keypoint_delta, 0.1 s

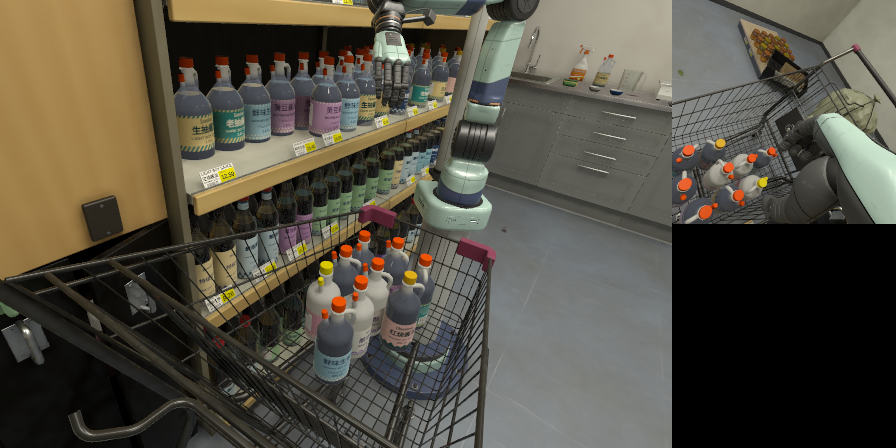R 147 178 888, 1 100 -2, 13 -2 -99, 56, tips 15 12 124, 21 82 125, 4 84 125, -12 83 122, -27 83 110. Camera 1311, 5 51 86, 100 -9 0

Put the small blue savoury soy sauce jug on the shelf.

R485559460500501483502499509t501512499i500493499m500495499r500499500l500501499
